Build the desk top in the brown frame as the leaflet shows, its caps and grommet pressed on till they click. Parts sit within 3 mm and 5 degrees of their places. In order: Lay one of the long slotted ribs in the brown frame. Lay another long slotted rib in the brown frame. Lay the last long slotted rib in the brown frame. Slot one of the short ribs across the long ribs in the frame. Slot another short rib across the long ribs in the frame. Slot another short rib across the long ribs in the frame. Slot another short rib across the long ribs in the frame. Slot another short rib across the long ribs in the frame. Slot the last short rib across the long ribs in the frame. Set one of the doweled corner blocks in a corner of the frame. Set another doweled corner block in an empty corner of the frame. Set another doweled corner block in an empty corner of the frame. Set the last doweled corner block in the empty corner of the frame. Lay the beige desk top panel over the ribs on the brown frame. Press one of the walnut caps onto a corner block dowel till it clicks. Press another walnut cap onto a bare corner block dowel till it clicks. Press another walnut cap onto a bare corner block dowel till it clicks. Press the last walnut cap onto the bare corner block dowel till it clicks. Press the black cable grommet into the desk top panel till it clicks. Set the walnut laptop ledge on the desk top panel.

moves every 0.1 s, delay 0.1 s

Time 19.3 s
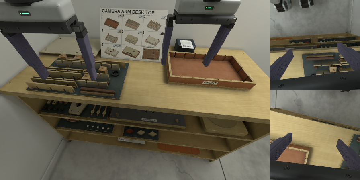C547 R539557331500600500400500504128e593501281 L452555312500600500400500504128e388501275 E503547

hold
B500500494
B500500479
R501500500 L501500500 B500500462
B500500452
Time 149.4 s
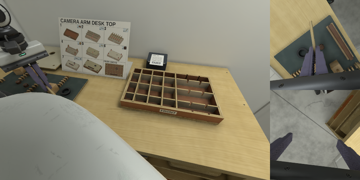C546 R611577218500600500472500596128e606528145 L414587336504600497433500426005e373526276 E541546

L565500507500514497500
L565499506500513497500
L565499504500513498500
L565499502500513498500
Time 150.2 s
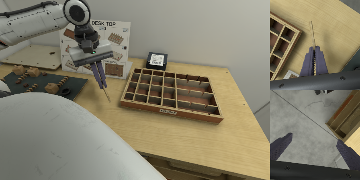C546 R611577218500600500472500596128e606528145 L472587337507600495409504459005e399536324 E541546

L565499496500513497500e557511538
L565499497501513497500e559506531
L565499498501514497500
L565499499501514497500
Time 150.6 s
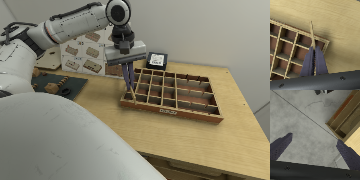C546 R611577218500600500472500596128e606528145 L500586336508599494403507478005e426540339 E541546

L565499501501513497500
L564499501501513497500
L564500501501513497500
L565499501501513497500
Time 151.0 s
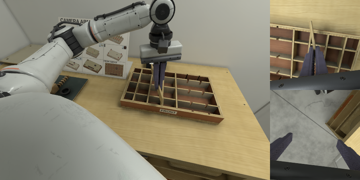C546 R611576218500600500472500596128e606528145 L529586335510599492401510498005e454541342 E541546

L564500501502513497500
L557502501502512497500
L548504501501510497500
L529511502501506498500e521498492
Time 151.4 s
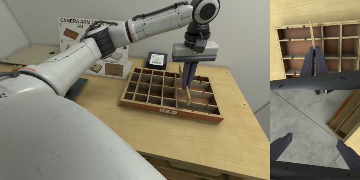C546 R611576218500600500472500596128e606528145 L555586335511599491402513517005e478540337 E541546

L511516502
L502511502
L500504501500500499500
hold
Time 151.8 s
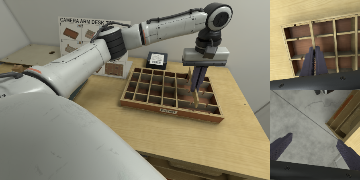C546 R611576218500600500471500596128e606528145 L561590336512599491403514520005e479540336 E541546

hold
L499501500
L499503500
L499505499
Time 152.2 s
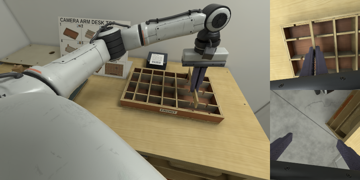C546 R611576218500600500472500596128e606528145 L561591336513599491403514520005e479540336 E541546

L499505499
L499504500
L498503501499500500500
L497502501499499501500
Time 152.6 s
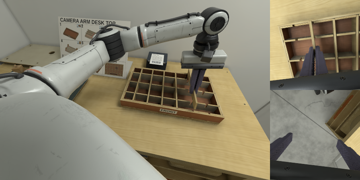C546 R611576218500600500472500596128e606528145 L560593336513599492403514521005e478541337 E541546

L497502500499498501500
L498502500
L499502501500499502500
L501502501500499504500
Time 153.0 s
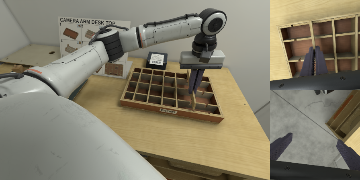C546 R611576218500600500472500596128e606528145 L559593336512599492403513520005e478542337 E541546

L502503501501499504500
L502503502
L502503502502500500500
L501502502502499498500
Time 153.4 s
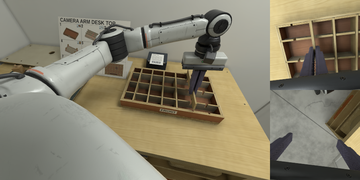C546 R611576218500600500472500596128e606528145 L560594336508599493402509520005e481541335 E541546

L501502502
L500502502501500498500
L499502502501500498500
L498501503501501498500
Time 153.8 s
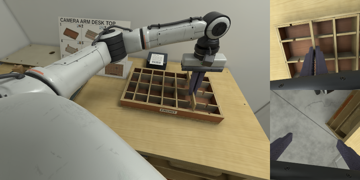C546 R611576218500600500472500596128e606528145 L560595336510599495403511521005e479542336 E541546

L498501503501502499500
L497501503
L497502502501501501500
L498503501502501504500
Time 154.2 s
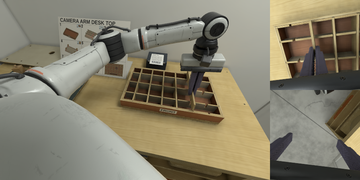C546 R611576218500600500472500596128e606528145 L560595336510599495403511521005e479542336 E541546

L499504500503500506500
L500505500502500506500
L500506500501500504500
L500506500501500503500
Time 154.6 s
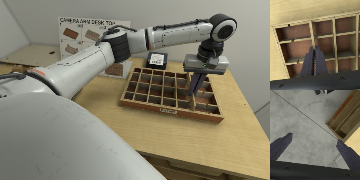C546 R611576218500600500472500596128e606528145 L560597336503600497402504521005e484541334 E541546

L500506500500500503500
L500505500500500503500
L499505499
L499504499
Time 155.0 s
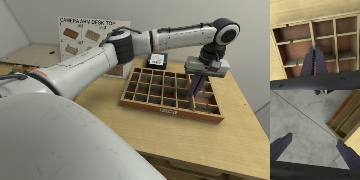C546 R611576218500600500472500596128e606528145 L560599335500600498402500521005e486542333 E541546

L500504501501500500500
L500504502
L500504501
L500505501
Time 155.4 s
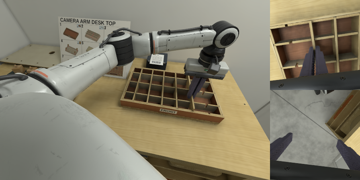C546 R611576218500600500472500596128e606528145 L560601336500600499402500521005e486543333 E541546

L500506501
L500506500
L500506500
L500506500
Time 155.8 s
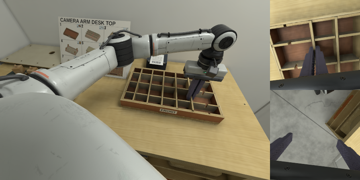C546 R611576218500600500472500596128e606528145 L560604336500600499402500521005e486544333 E541546

L500505500
L500504500
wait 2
L500500500500500500500
hold
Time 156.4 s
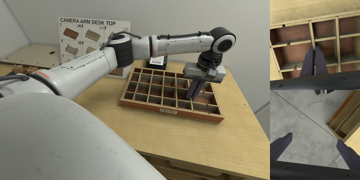C546 R611576218500600500472500596128e606528145 L560605336500600499402500521005e486544333 E541546

hold
hold
L500500500500500500515
hold
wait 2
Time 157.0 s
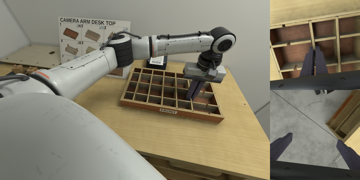C546 R611576218500600500472500596128e606528145 L560605336500600499402500521018e486544333 E541546

hold
hold
L500497500
L500488500499500500500
L497478500
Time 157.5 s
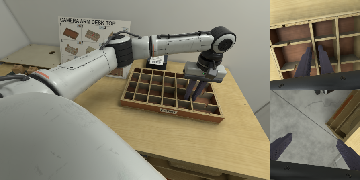C546 R611576218500600500472500596128e606528145 L560602336500600499402500521020e486543333 E541546

L490471500500498500500
L476473499500495500500
L455485498500491501500
L440496498500488501500
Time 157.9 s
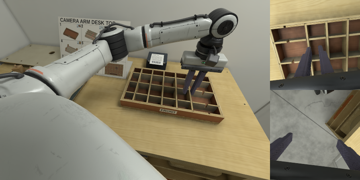C546 R611576218500600500472500596128e606528145 L549592335500600499401500513020e476541338 E541546

L434500498500486500500e436496516
L432500497499486501500e432489511
Re500500500 L432499496499486501500
L433500497499486501500
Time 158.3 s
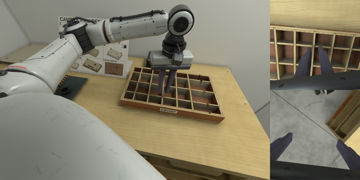C546 R611575218500600500472500596128e606528145 L520591334500600500400500493020e446538342 E541546

L433500498499486501500
L432501499499486501500
L432500502499487501500
L432500505499487501500
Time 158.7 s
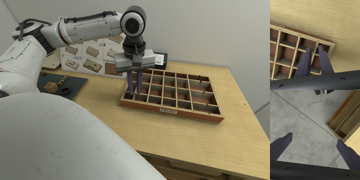C546 R611576218500600500472500596128e606528145 L490591334501600500404501472020e416538335 E541546

L433500509499486501500
L434500511499486501500
L434500511499487502500
L433500508500487502500
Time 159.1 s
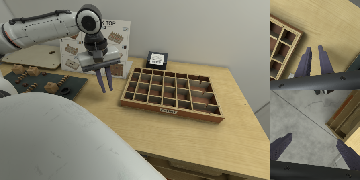C546 R611576218500600500472500596128e606528145 L461591338500600499412500453020e390534315 E541546

L433500502500486501500
L433499496500487501500
L434499491500487501500
L435499487500487501500
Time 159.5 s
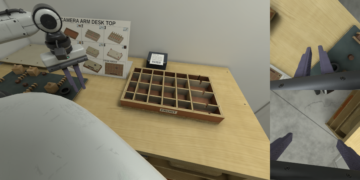C546 R611576218500600500472500596128e606528145 L432591337500600499423499436020e376529288 E541546

L435499486500487501500e488496441
L435499487500486501500e493501446
L434499488500486501500e498500454
L434499490500487501500e500501461
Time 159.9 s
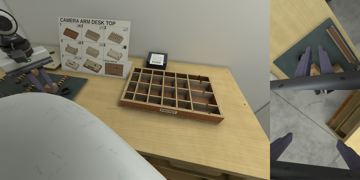C546 R611576218500600500472500596128e606528145 L402591331500600499438500421020e372528263 E541546

L434500492500486501500e502499473
L433500494500486501500e502500481
L433499495500486501500
L434499496500486501500
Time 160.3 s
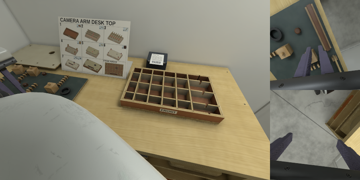C546 R611576218500600500472500596128e606528145 L373591328501600499456500410020e373529254 E541546

L433499497500486502500
L436500498500487502500
L442502499500488501500
L455506500500490501500
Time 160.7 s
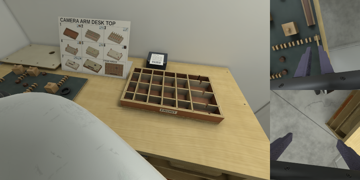C546 R611576218500600500472500596128e606528145 L345591326501600499475500403020e372528257 E541546

L475513501
L491515503
hold
L500502502
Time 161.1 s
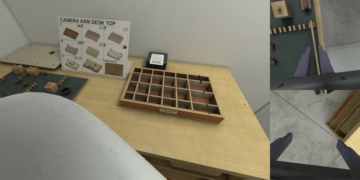C546 R611576218500600500472500596128e606528145 L338596326500600499480499402020e372530260 E541546

hold
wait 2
L501500500
Re499495499 L501502500e499497499
L501508499
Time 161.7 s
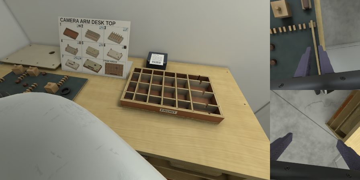C546 R611576218500600500472500596128e606527145 L338596326500600499480499402020e372530260 E541546

L501514499501500500500
L500517499
L500517499
L500516500
